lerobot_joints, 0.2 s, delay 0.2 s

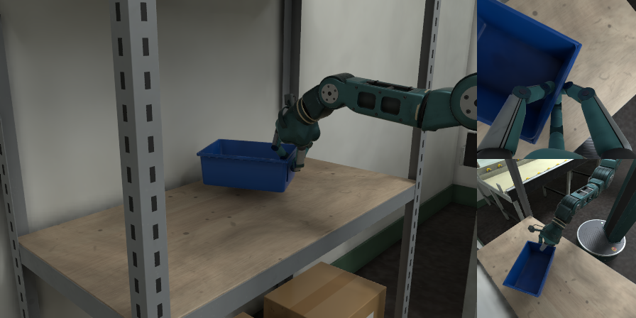R joints -46 39 57 -3 -39 150, 572 430 91, 50 0 -87, -34 -92 -19, 0, tips 0 -11 153, 5 3 151, -6 4 152. Torso joints 556. Camera -471 597 389, 96 -4 -27, -4 -100 0
{"j1.pos": -46.1, "j2.pos": 39.3, "j3.pos": 56.8, "j4.pos": -2.7, "j5.pos": -38.6, "j6.pos": 149.9, "grip.pos": 0, "thumb_x.pos": 0.0, "thumb_y.pos": -10.8, "thumb_z.pos": 152.6, "index_x.pos": 4.8, "index_y.pos": 2.7, "index_z.pos": 151.3, "middle_x.pos": -6.3, "middle_y.pos": 3.6, "middle_z.pos": 152.1, "t1.pos": 556.2}

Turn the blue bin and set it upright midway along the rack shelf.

{"j1.pos": -39.7, "j2.pos": 32.4, "j3.pos": 69.6, "j4.pos": 23.4, "j5.pos": -48.6, "j6.pos": 119.6, "grip.pos": 17, "thumb_x.pos": 0.0, "thumb_y.pos": 13.6, "thumb_z.pos": 137.0, "index_x.pos": -21.5, "index_y.pos": -11.8, "index_z.pos": 129.6, "middle_x.pos": 20.1, "middle_y.pos": -12.0, "middle_z.pos": 129.6, "t1.pos": 556.3}
